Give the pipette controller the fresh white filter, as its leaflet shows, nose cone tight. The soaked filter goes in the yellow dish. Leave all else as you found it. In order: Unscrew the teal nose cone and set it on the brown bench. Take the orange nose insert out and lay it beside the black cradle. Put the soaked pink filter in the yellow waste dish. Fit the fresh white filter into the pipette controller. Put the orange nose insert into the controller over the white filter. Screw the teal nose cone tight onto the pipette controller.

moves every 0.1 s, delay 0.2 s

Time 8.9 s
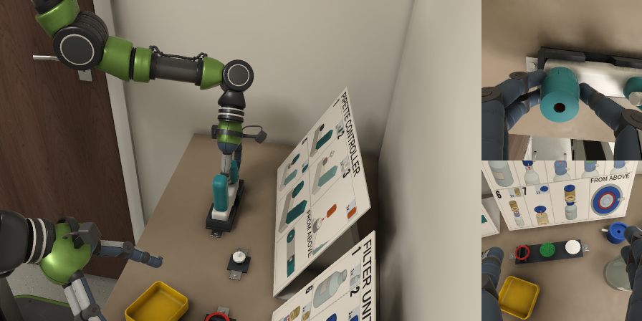C537 R464646359574565481475500403126t500425646i512574647m488574647e342618392 L497689485500600501496501400030t500524645i512476646m488476646e414610498

L500498500499437499500
L500499500499437499500
L500499500500438499500
L500498500500441499500t500481493i500516495m500515495
L500498499499457498500t500493498i500506499m500506499
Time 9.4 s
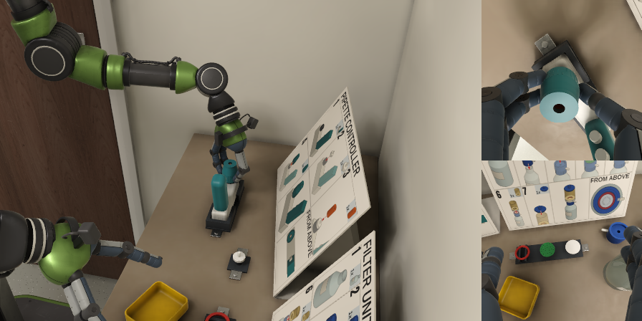C537 R464646359574565481475500403126t500425646i512574647m488574647e342618392 L497689486499600501570501428030t500524645i512476646m488476646e402614497

L500498499499475498500t500501500i500499500m500499500
Lt500502500i500498500m500498500
Lt500503500i500497500m500497500
Lt500503500i500496500m500497500
Lt500505500i500495500m500495500
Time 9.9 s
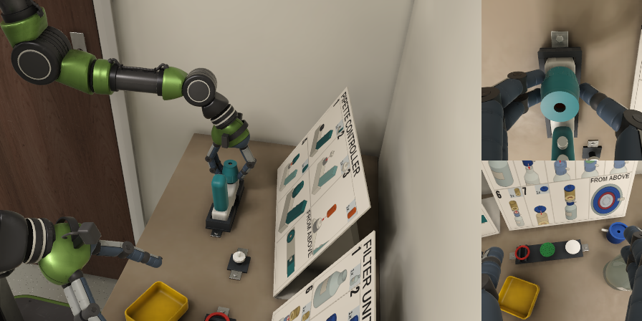C537 R464646359574565481475500403126t500425646i512574647m488574647e342618392 L498689486500600500595500468036t500527645i512473647m488474647e396616495

hold
Lt500503501i500498500
hold
L499500500500502500500t500501500
L499500500500518500500
L499500500500538500500
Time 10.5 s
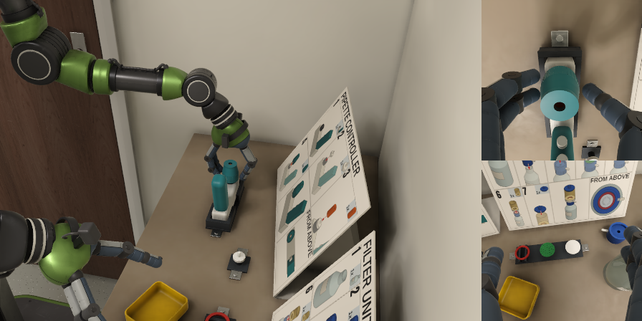C537 R464646359574565481475500403126t500425646i512574647m488574647e342618392 L498689485500600500595500468046t500532646i512469647m488469647e396616495

L499499500500555500500
L500498500500565500500
L500498500499570500500
L500498500499572500500
L499498499499573500500
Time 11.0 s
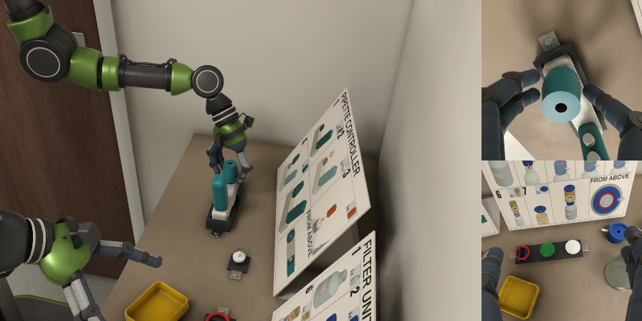C537 R464646359574565481475500403126t500425646i512574647m488574647e342618392 L497689486499600501559501419046t500532645i512469647m488469647e404614497

L499498499499573500500
L499498500499572500500
L498498500499572501500
L498498500500572501500
L498498499500573501500
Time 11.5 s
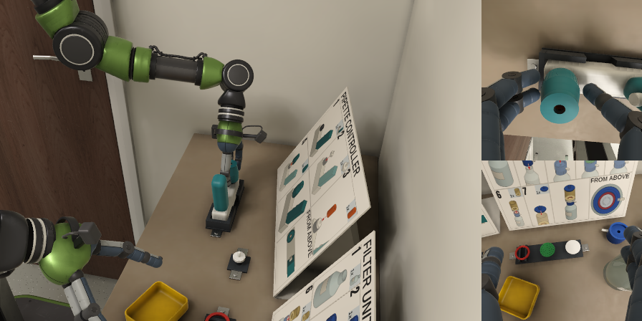C537 R464646359574565481475500403126t500425646i512574647m488574647e342618392 L497689486501600501460501408046t500532645i512469647m488469647e423606498

L498498500500573501500
L498498500500572501500
L498498500500572501500
L498498500501572501500
L498499500501573501500
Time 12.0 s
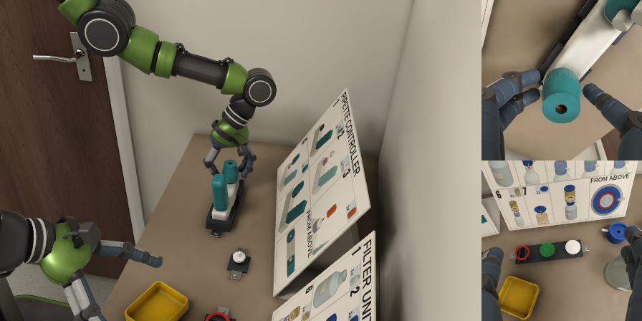C537 R464646359574565481475500403126t500425646i512574647m488574647e342618393 L497689486501600500401501487046t500532645i512469647m488469647e435597492

L498499500501573501500
L498499500501572501500
L499498501501572500500
L499498501501572500500
L498499501501573500500
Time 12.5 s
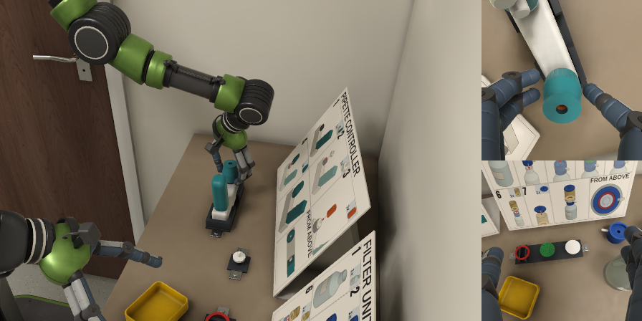C537 R464646359574565481475500403126t500425646i512574647m488574647e342618393 L497689486500600499431501572046t500532645i512469647m488469647e430601487

L498499501501573500500
L498499501501573499500
L499499501501572499500
L499499501501572499500
L499499500500570499500
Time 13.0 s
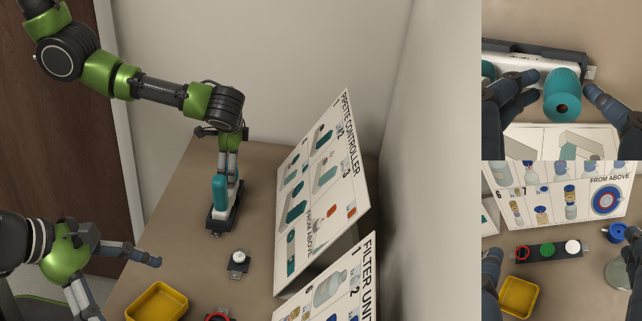C537 R464646359574565481475500403126t500425646i512574647m488574647e342618392 L497689486499600499537501593046t500532645i512469647m488469647e407613489

L500499500500566499500
L500499501500557498500
L501498501500538498500
hold
hold
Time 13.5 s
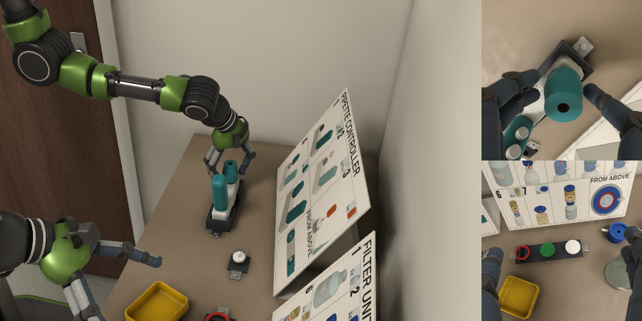C537 R464646359574565481475500403126t500425646i512574647m488574647e342618392 L497689486499600500597501526046t500532645i512469647m488469647e396616493

Lt500495500i500506500m500505500
hold
Lt500495500i500506500m500505500
Lt500499500i500502500m500501500
Lt500493498i500506498m500506498
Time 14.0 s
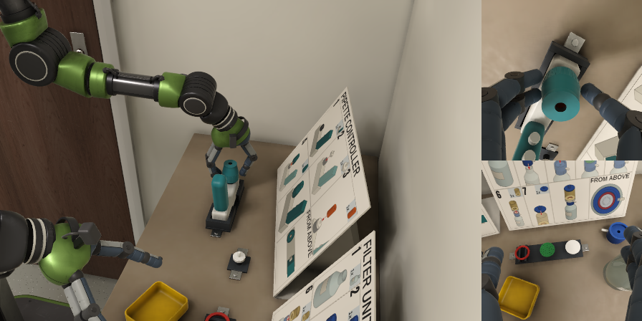C537 R464646359574565481475500403126t500425646i512574647m488574647e342618392 L498689486500600500599500516039t500529645i512472647m488472647e396616493

Lt500487496i500511497m500510497
L499500500500495500500t500487496i500511497m500510497
L499499500500477500500m500509498
L499499501500459500500t500489497
L499499501500443500500
L499499501501435499500
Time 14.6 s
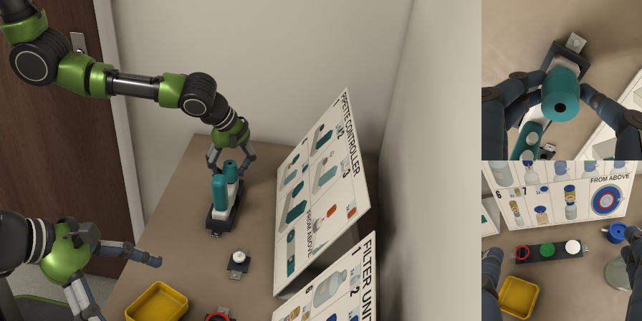C537 R464646359574565481475500403126t500425646i512574647m488574647e342618392 L497689486499600500596501529032t500525644i512476646m488476646e397616493

L499499501501430499500m500508498
L499499501501428499500
L498499501501427500500t500490498i500509498m500507499
L498499500501427500500
L498499500501427501500
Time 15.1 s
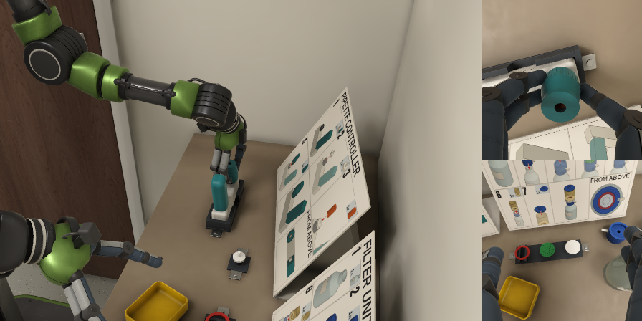C537 R464646359574565481475500403126t500425646i512574647m488574647e342618392 L497689486500600499543501590032t500525644i512476646m488476646e407613489

L498499500500427501500t500490497i500508498m500506498
L498499500500428501500t500491498i500507499m500505499
L498499500500428501500t500492498
L498499500500428501500i500506498
L498499500500427501500i500506498m500504499
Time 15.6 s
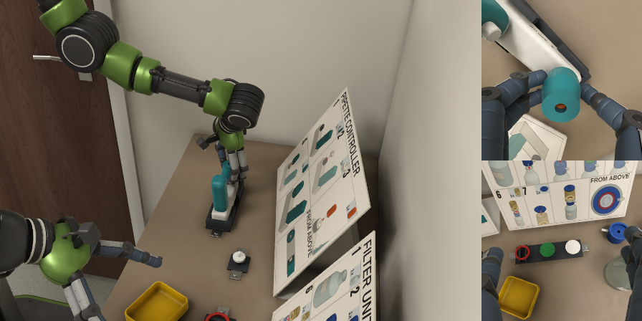C537 R464646359574565481475500403126t500425646i512574647m488574647e342618392 L497689486501600499436501577032t500526645i512476647m488476646e429601487

L499499500500427501500t500493498
L499499500500427500500
L499499500500428500500t500492498m500505498
L499499499499428500500
L499499499499428500500t500491498i500507498m500506499
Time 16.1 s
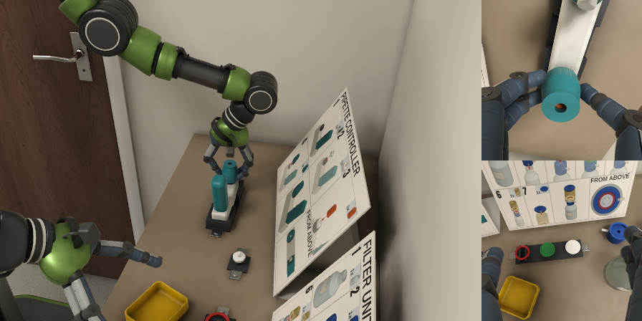C537 R464646359574565481475500403126t500425646i512574647m488574647e342618393 L497689486501600501401501484032t500526645i512476646m488476646e434598493

L499499499499427500500t500490498i500508498m500507499
L499499500499427500500
L500499500499427499500
L500499500499427499500m500506498
L500500500499427499500t500492498i500507499m500505499
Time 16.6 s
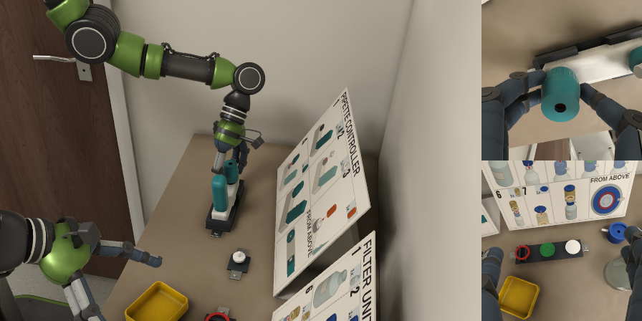C537 R464646359574565481475500403126t500425646i512574647m488574647e342618392 L497688485500600501463501407032t500525645i512476646m488476646e419608498

L500500501500427499500t500493498
L500500501500427499500i500506498
L500500501500430498500i500506498m500504499
L500499501500434498500t500493499
L501499501500446498500t500496499i500503499m500502499
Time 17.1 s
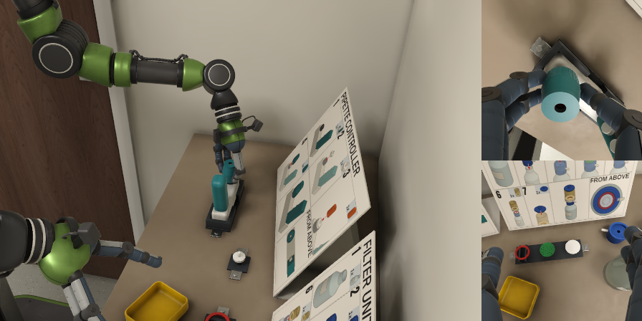C537 R464646359574565481475500403126t500425646i512574647m488574647e342618392 L497688485498600501553501415032t500526645i512476647m488476646e404614497

L501499500501466498500t500499500i500501500m500501500
L501500500501484498500t500501500i500499500m500499500
Lt500503500i500498500m500498500
Lt500504500i500497500m500497500
Lt500505500i500494500m500495500
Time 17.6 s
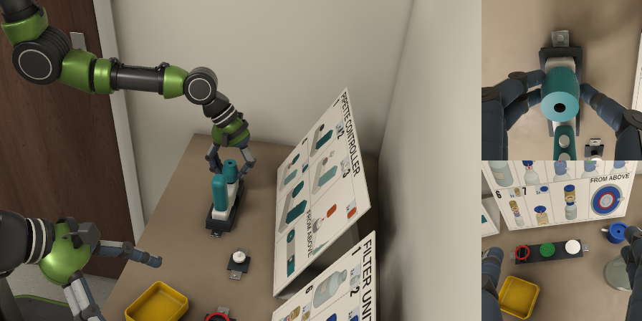C537 R464646359574565481475500403126t500425646i512574647m488574647e342618392 L497688486499600500594500467034t500526645i512474647m488475646e396616495

L499499500i500495500m500495500
Li500497500m500497500
hold
hold
Lt500501500
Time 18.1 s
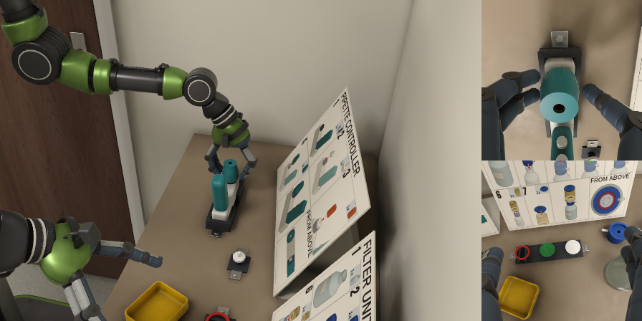C537 R464646359574565481475500403126t500425646i512574647m488574647e342618392 L498688486500600500595500468046t500532645i512469647m488469646e396616495

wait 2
L499499500500519500500
L499499500500538500500
L499499500500556500500
L500499500499565500500
L500499500499570500500
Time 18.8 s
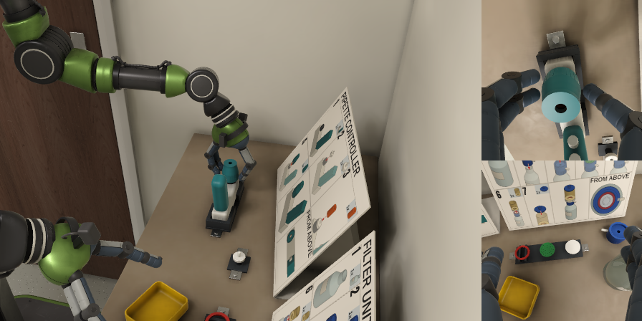C537 R464646359574565481475500403126t500425646i512574647m488574647e342618392 L497688486499600501584501446046t500532645i512469647m488469646e397616495

L500498499499572499500
L500498499499572499500
L499498499499572500500
L499498500499572501500
L498498500499573501500
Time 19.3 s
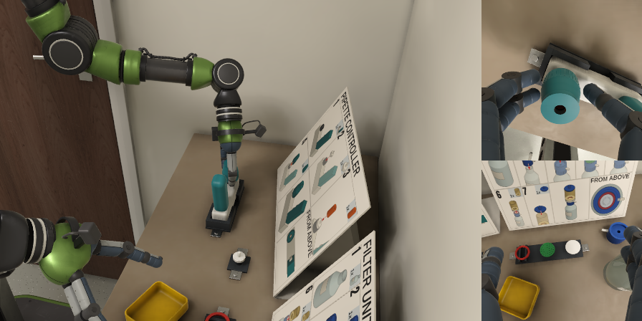C537 R464646359574565481475500403126t500425646i512574647m488574647e342618392 L497689486501600501501501400046t500532645i512469647m488469646e411611498

L498498500500573501500
L498498499500573501500
L498498499500572501500
L498498499500572501500
L498498500500572501500
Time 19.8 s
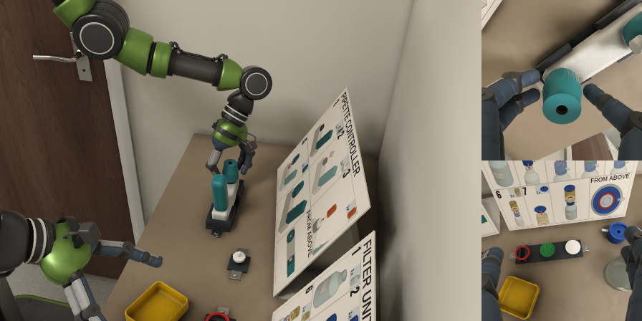C537 R464646359574565481475500403126t500425646i512574647m488574647e342618393 L497689486501600500409501458046t500532645i512469647m488469646e432600495

L498498500501572501500
L498499500501573501500
L498499500501573501500
L498499501501573500500
L499498501501572500500
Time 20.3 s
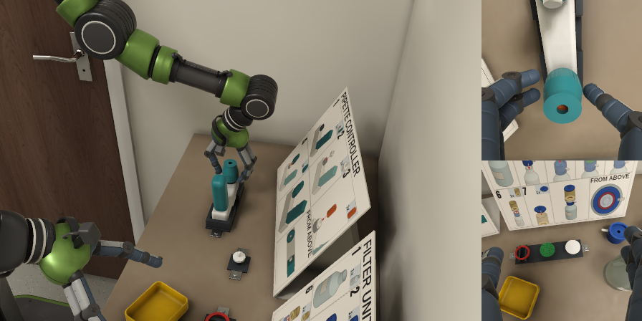C537 R464646359574565481475500403126t500425646i512574647m488574647e342618393 L497689486501600499412501548046t500532645i512469647m488469646e434598489

L498499501501572500500
L498499501501572500500
L498499501501572500500
L499499501501573499500
L499499501501573499500
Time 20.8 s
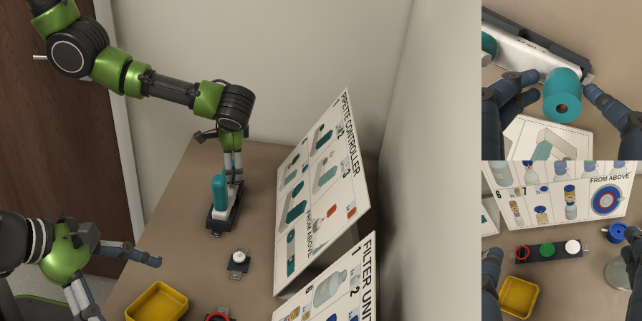C537 R464646359574565481475500403126t500425646i512574647m488574647e342618393 L497689486500600499496501600046t500533645i512469647m488469646e419607487

L499499500501572499500
L499499500501570499500
L499499500500566499500
L500499501500557498500
L501498501500538498500
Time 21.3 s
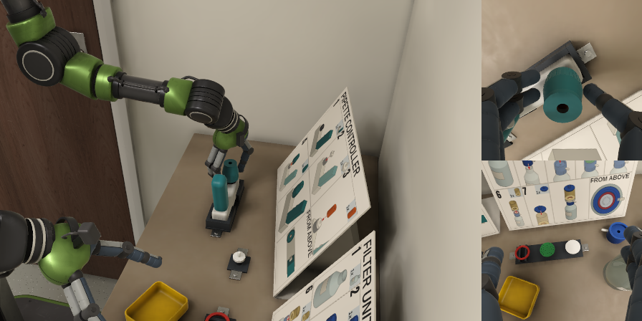C537 R464646359574565481475500403126t500425646i512574647m488574647e342618392 L497689486498600500588502547046t500533645i512469647m488469646e399615492

hold
L500499501
Lt500496500i500505500m500505500
hold
Lt500496500i500505500m500505500
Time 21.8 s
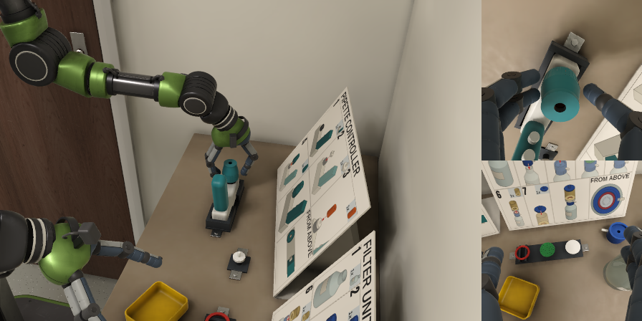C537 R464646359574565481475500403126t500425646i512574647m488574647e342618392 L498688486500600500599500516046t500532645i512469647m488469646e396616493

Lt500496500i500504500m500504500
Lt500499500i500501500m500501500
Lt500493499i500506499m500505499
Lt500486496i500511497m500511497
Lt500483494i500514496m500513496
L499499500500495500500t500486496i500512497m500511497
L499499500500477500500t500487496
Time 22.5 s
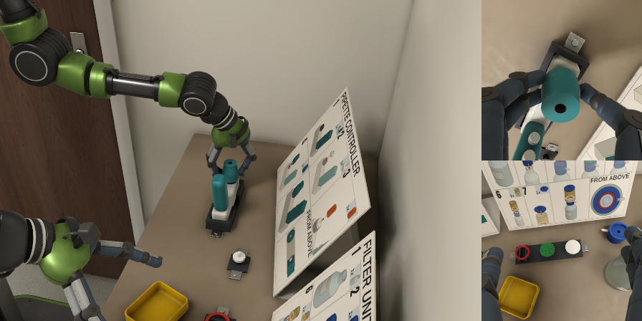C537 R464646359574565481475500403126t500425646i512574647m488574647e342618392 L498688486500600500599500516032t500525645i512475646m488476646e396616493

L499499500500459500500t500489497i500511497
L499498501500444500500t500490498i500510498m500509498
L499498501500435499500i500509498
L499498501501430499500t500490497m500508498
L499499501501428499500t500491497i500507498m500507498
